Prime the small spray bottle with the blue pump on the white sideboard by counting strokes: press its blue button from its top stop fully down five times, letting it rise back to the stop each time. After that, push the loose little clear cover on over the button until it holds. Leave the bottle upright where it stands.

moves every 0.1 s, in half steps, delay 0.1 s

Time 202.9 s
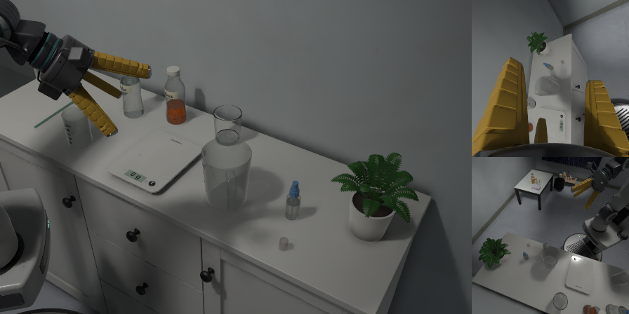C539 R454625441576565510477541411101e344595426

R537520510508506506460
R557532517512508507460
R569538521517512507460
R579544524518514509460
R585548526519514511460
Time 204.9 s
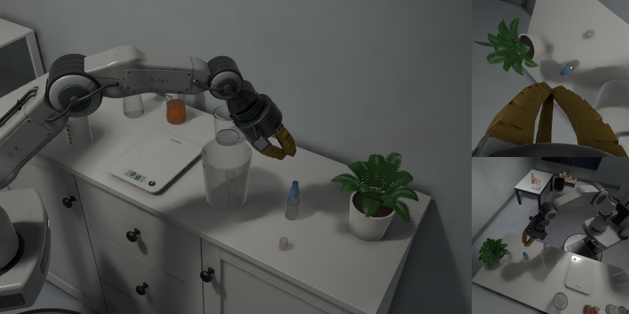C539 R534675467555583512422556473001e437626445

R539526511508510503500
R522514507504506501500
R512506504503502500500
R504498501
hold
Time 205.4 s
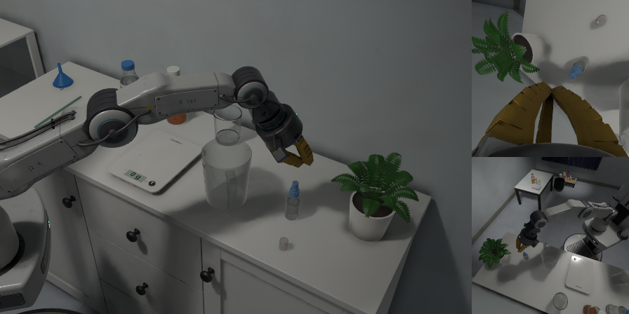C539 R541680470554583512419555481001e444639447

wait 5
R500498497
hold
R500498497
hold
hold
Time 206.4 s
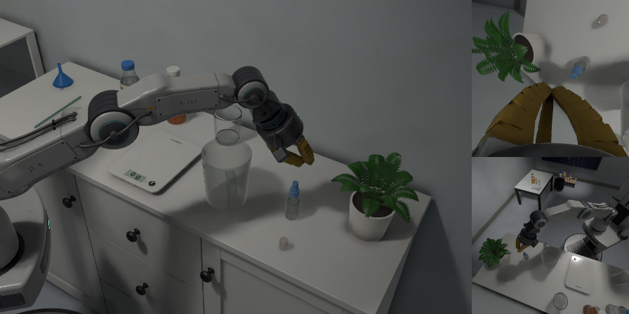C539 R541680470554583512419555481001e444639447

R500512497500500503500
R500526497
R500540497499500504500
R498544499499500504500
R501542498
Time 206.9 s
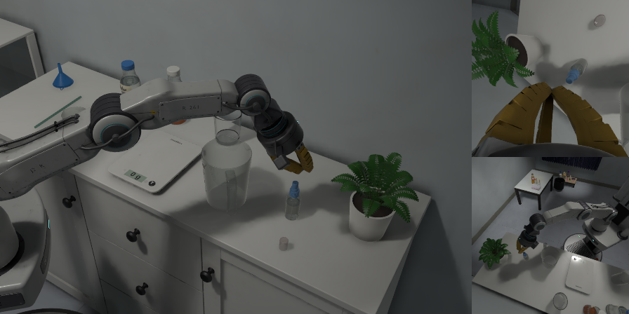C539 R541688469551585512417553481001e445642447

R500534497
R498526499
R498524499
R498524499
R497534498500500503500
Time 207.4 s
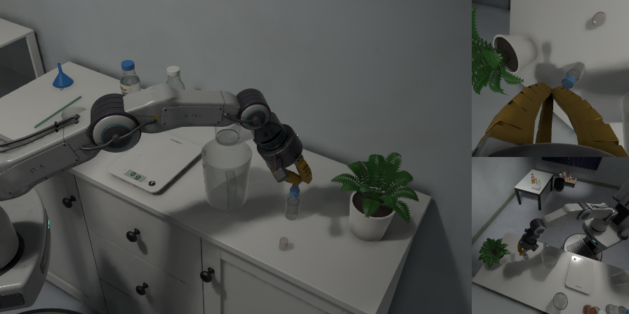C539 R541694469552585512418553481000e445641447

R497540498
R497544498
R497544498499500504500
R497546498
R497546498
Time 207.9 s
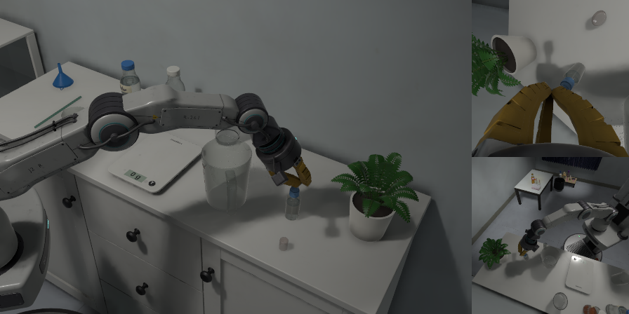C539 R541696469553584512418555481000e445640447

hold
hold
R497552498
R497558498
hold
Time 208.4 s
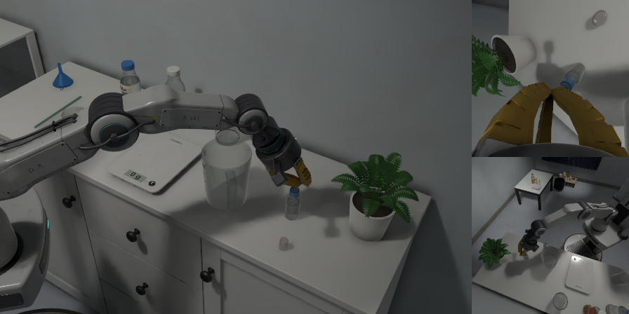C539 R541696469554584512419555481000e445640447

hold
hold
R497538498
R497520498
R498500499
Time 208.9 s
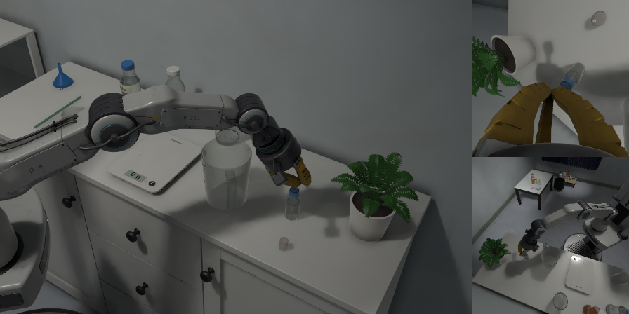C539 R541695469552585512418553481000e445641447

R500486500
R501488498
R501494498
R500508497
R498524499
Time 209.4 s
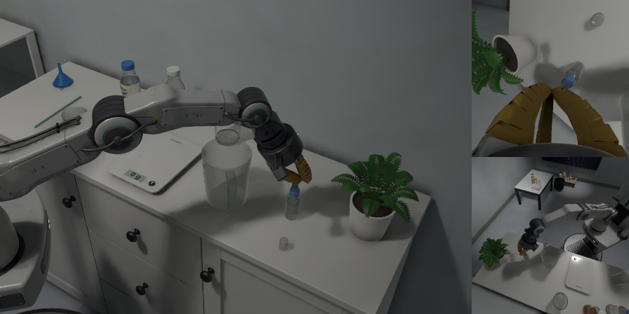C539 R541694469551585512417552481001e445642447

R498540499
R497554498
R497554498
R497558498
R497558498
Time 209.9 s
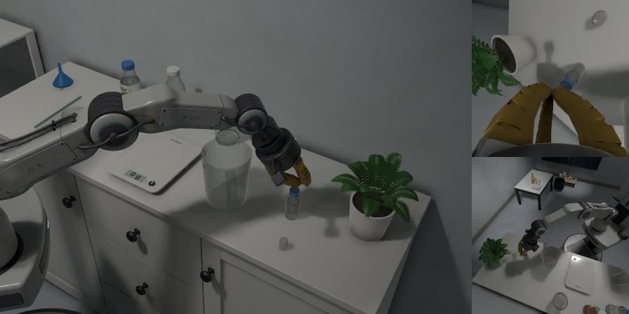C539 R541696469554584512419555481000e445640447

R497554498
R497538498
R497520498
R498500499
R501486498
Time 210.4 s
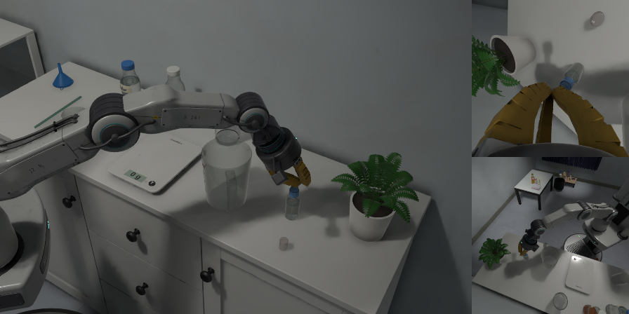C539 R541694469551585512417553481000e445641447

R501488498
hold
R501508498
R498526499
R498540499
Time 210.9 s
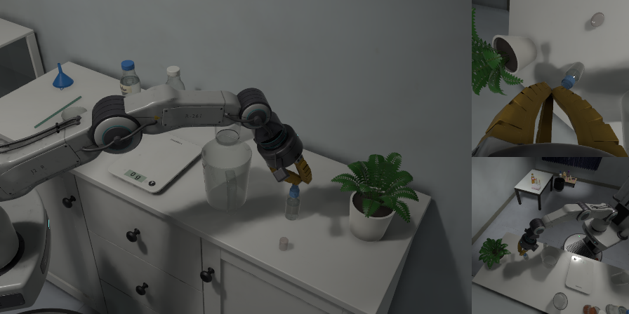C539 R541694469551585512417553481000e445641447

R497552498
R497554498
R497558498
R496558499
R496554499
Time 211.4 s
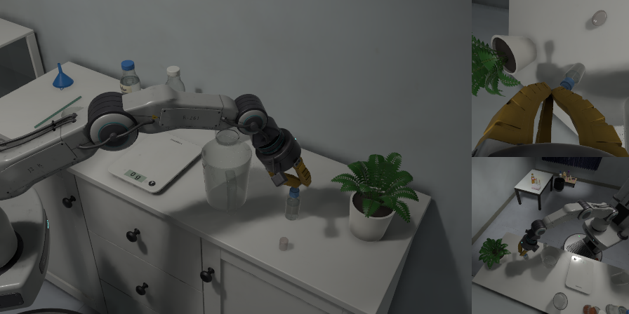C539 R541696469554583512419555481000e445640447

R497538498
R497520498
R498500499
R501486498
R501488498
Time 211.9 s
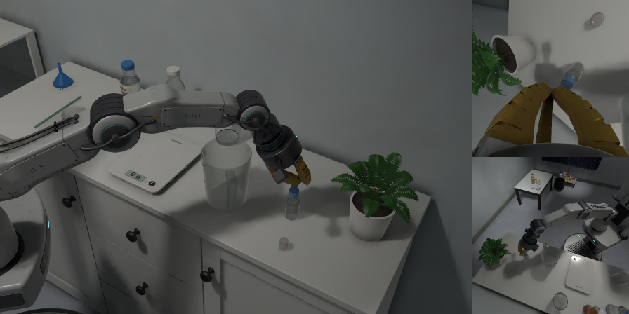C539 R541694469551585512417552481000e445642447

R503494500
R500508500
R498526499
R497540498
R497554498
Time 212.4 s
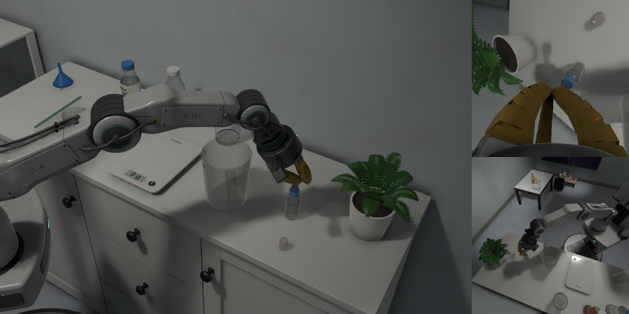C539 R541695469552585512418553481000e445641447

R497554498
R497558498
R497558498
R497554498
R497538498
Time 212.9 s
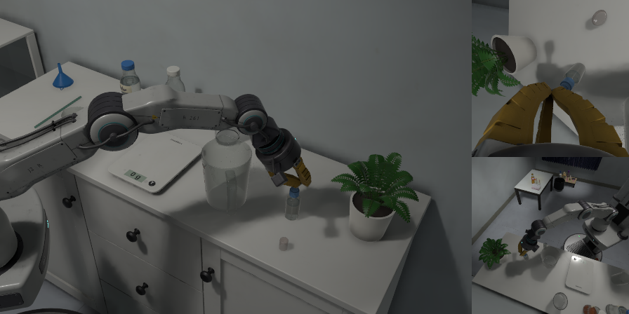C539 R541696469553584512419555481000e445640447

R497520498
R498500499
R501486498
R501488498
hold
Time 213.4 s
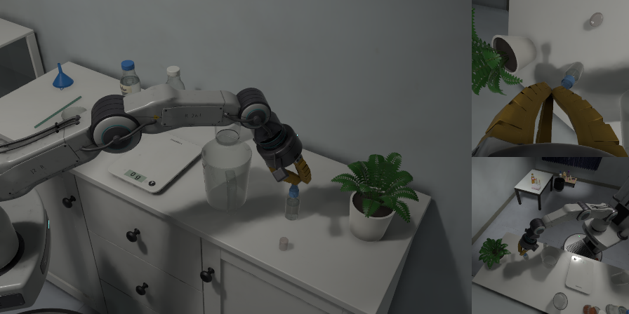C539 R541693469551586512417552481001e446642447

R501508498
R498524499
R497540498
R497554498
R497554498
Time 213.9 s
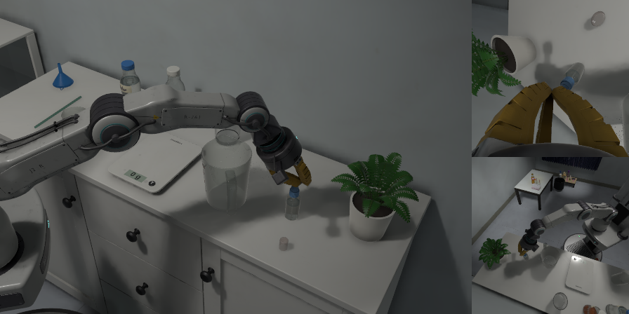C539 R541696469553584512418554481000e445640447

R497558498
R497558498
R497554498
R497538498
R497520498
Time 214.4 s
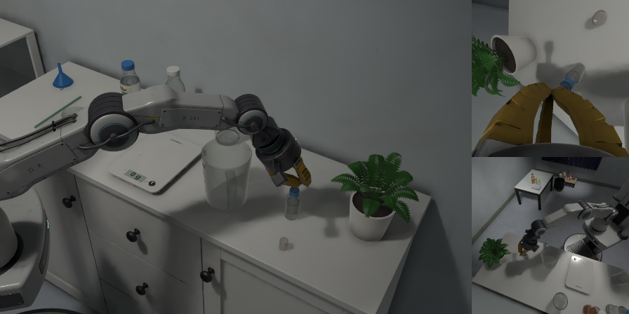C539 R541696469553584512418554481000e445641447

R498500499
R501482498
R501474498
R503468500
R501470498
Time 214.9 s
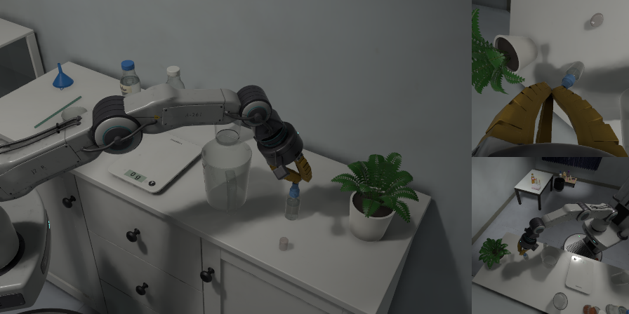C539 R541690469551585512417552481001e446642447

R498482499
R498492499
hold
R501498498
hold
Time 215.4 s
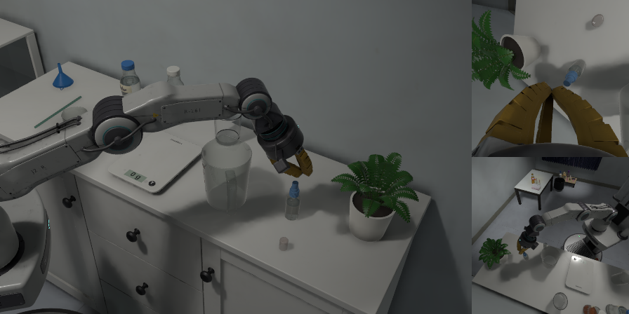C539 R541688469551585512417552481001e446643447

hold
R496500492496494499534
R493500485493488500500
R491498478488484499500
R490500473486478499500
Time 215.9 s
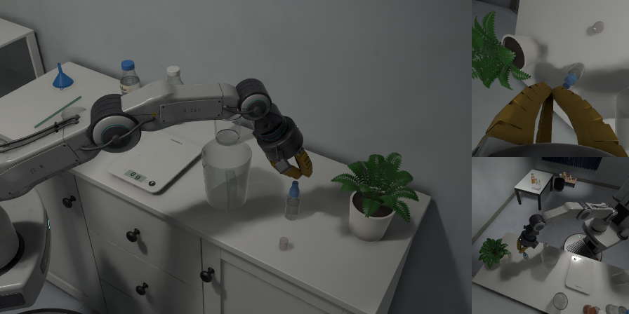C539 R540688467550586511419551472002e445640446

R487500468482474497500
R486500465481474499500
R486498465481472499500
R486500465481472499500
R486504465481472499500
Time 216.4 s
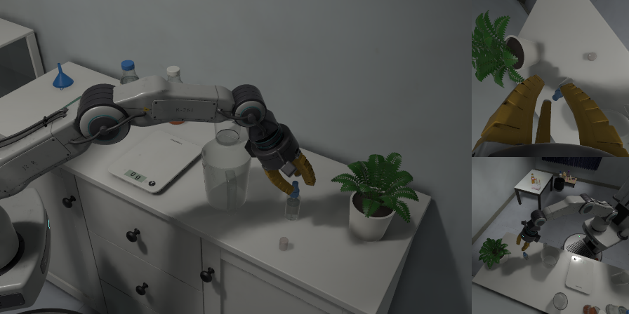C539 R537688458549587508431545444035e441632442

R486506465481472499500
R486512465480472500500
R487518463480472500500
R487532463483472500500
R486546465483474500500
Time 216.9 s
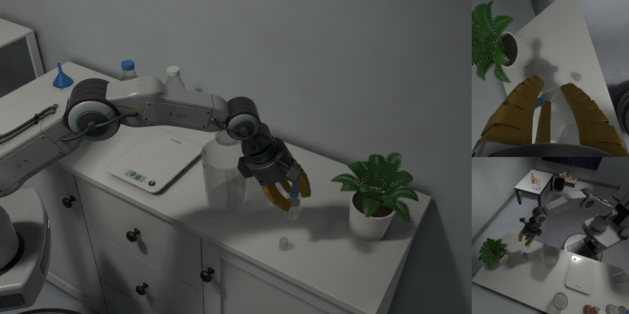C539 R533693449548587506449533421035e439627438

R487562471486478499500
R491570476487482501500
R493562482492486501500
R495546486494492501500
R496528492497496500500
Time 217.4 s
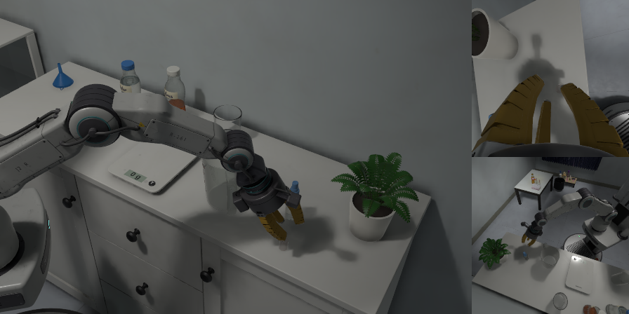C539 R531708444547588504462524411035e441630436

R498514496498498499500
R500504497
R500500497500500500500
hold
hold
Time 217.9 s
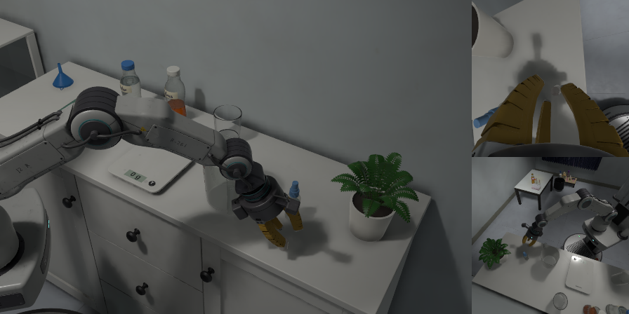C539 R531710443547588504463524410035e441630436

hold
R498514499
R497528498
R496536499
R498532499
R498526499
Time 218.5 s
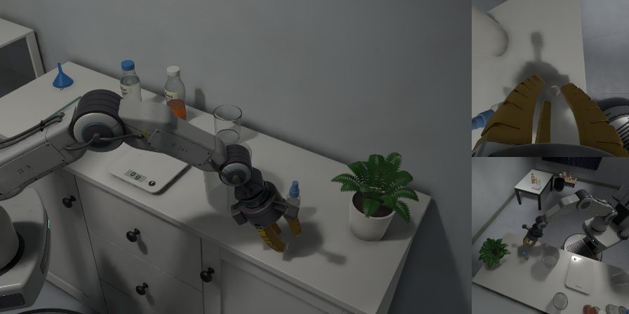C539 R531716443547588504463524410035e443633436

R498516499
hold
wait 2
R498500499500500500480
hold
hold
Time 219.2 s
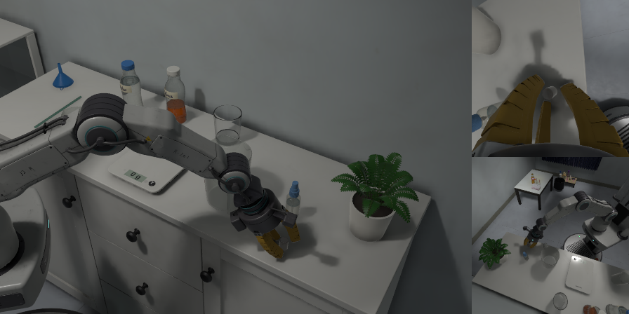C539 R530719443547588504463524410035e443634436

hold
hold
hold
hold
R501500498
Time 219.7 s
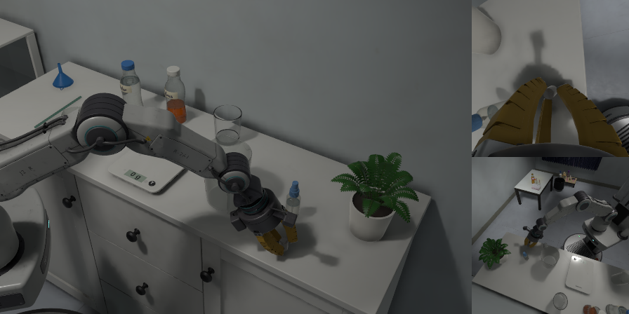C539 R530719443547588504463524410021e443634436

hold
hold
hold
R498500499500500500506
hold
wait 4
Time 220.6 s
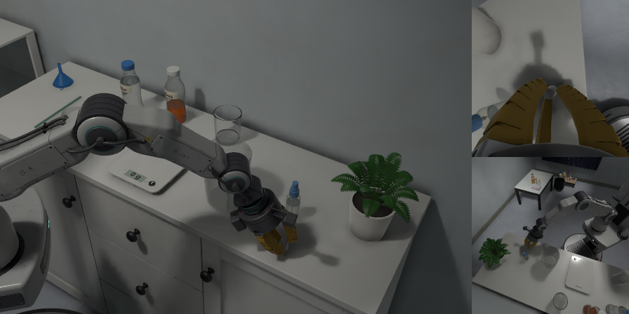C539 R530719443547588504463524410020e443634436

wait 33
R500496500
R500486503
R501468506
R501452506500498500500
R500438510
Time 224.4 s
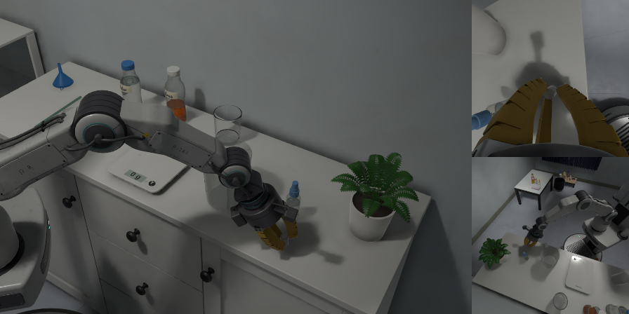C539 R531713444547588504464524410020e442631436

R500428517501496498500
R500420520500496497500
R499422524500496497500
R501428533501494498500
R502436544501492498500
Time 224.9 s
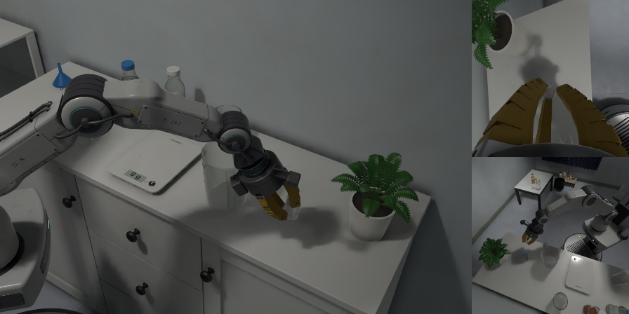C539 R531693450549587506468524409020e437624438

R502456554501490498500
R503482564501488498500
R502502561500490500500
R502508548500492500500
R501506533500494500500
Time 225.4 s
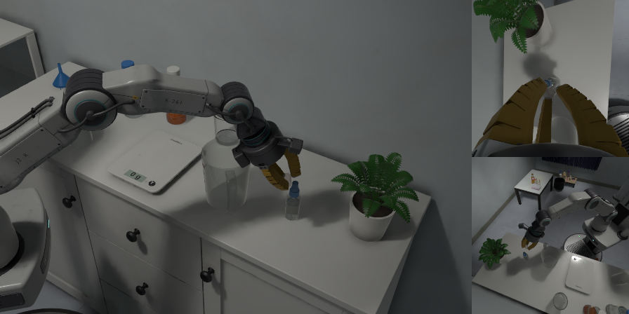C539 R531688465548587510476525406020e437627444

R500502517
R498502509
R499500504
hold
hold
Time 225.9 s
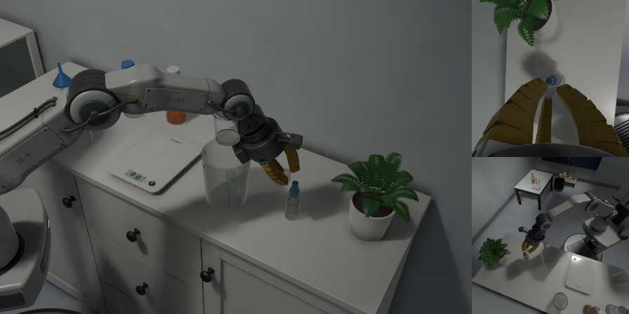C539 R531689468548587511478525406020e438627446

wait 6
R514502501499500502500
R526504502
R526510502500500503500
R517510500
R508512499
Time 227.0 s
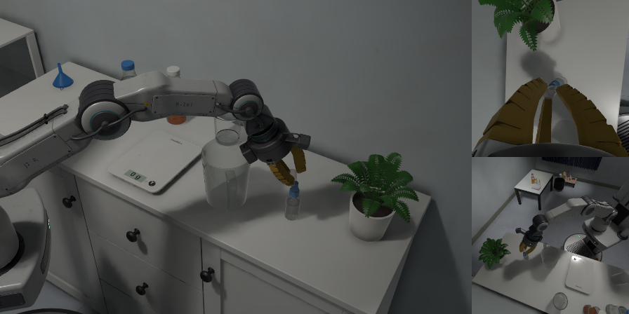C539 R536690469547588511477524406020e443636447

R503512500500500500500
R498516499
R498514499
R498510499
R500508500
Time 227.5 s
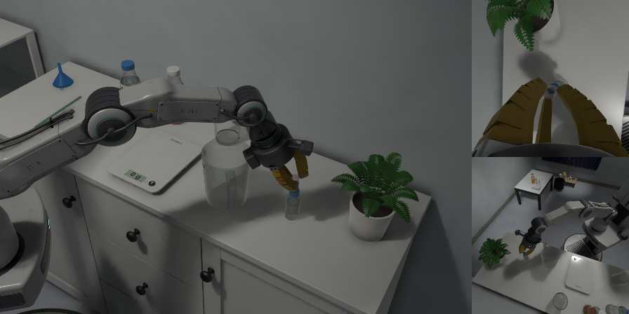C539 R537694469547588511477524406021e443637447

R498508499
R498506499
R500502497
R501504498499500502500
R501508498499500504500
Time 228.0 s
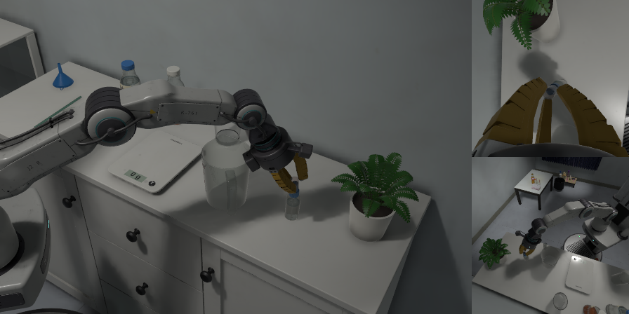C539 R537695469547588511477524406021e444638447

R501510498500500507500
R501512498500500507500
R503506500499500504500
R498504499499500504500
R498504499
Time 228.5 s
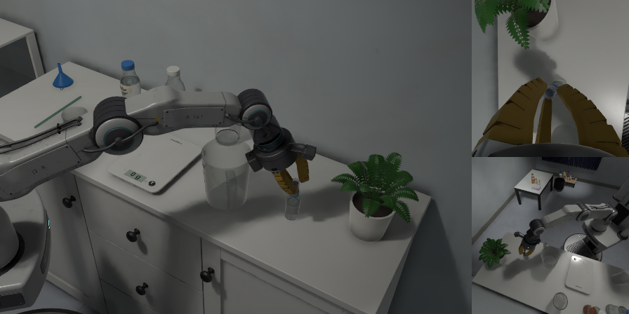C539 R537697469543590510476522405021e447644448

hold
hold
R498510499
R498514499
R497520498
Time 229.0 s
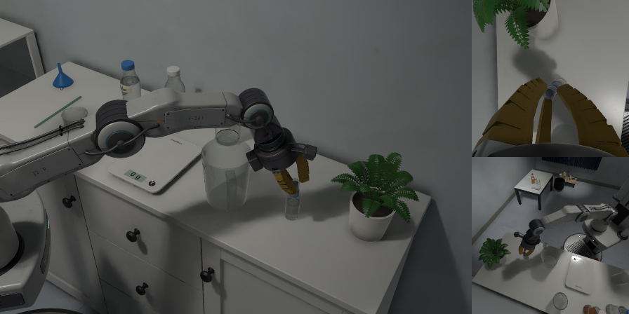C539 R537697469543590510476522405022e447644448

R497526498
R497530498500500503490
R497534498
R495534496
R496536495
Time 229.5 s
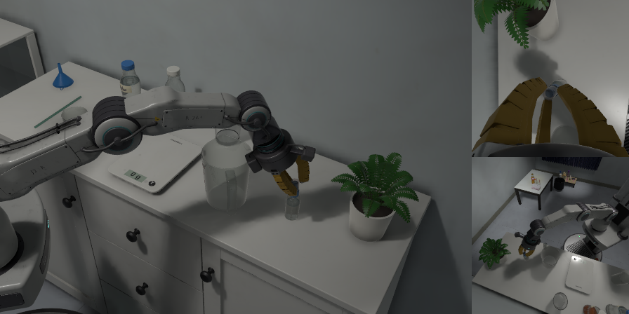C539 R537698469544589510476523406023e446642448

hold
R496534495
R496526495
R496520495
R498512496
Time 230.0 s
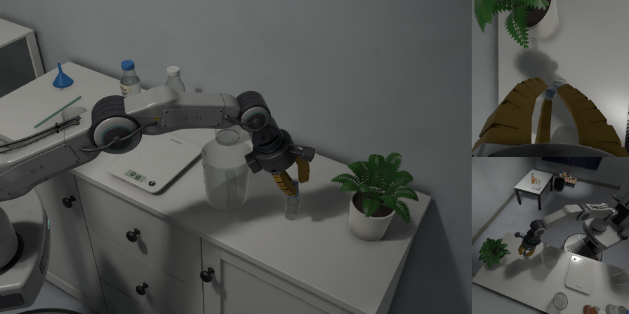C539 R537698469544589510476523406022e446643448

R500508497499498504494
R500506497
R500504497
hold
hold
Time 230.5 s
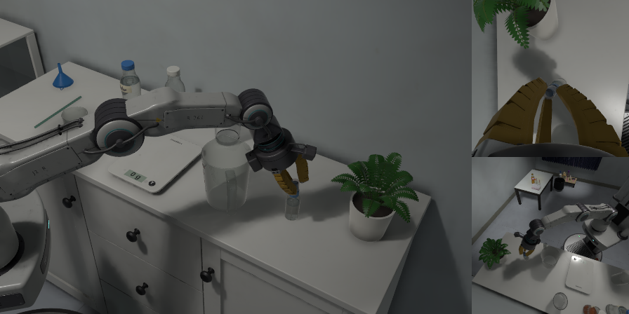C539 R537697469542590510476522405021e446644448

hold
hold
hold
R500504497500500500513
hold
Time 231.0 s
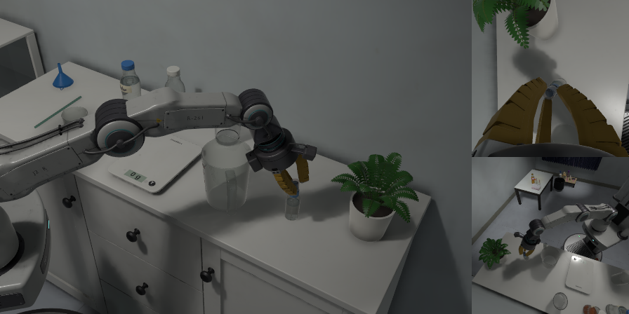C539 R537698469542590510476522405028e446644448

R501498498500500500500
hold
hold
hold
R497488498500500500540
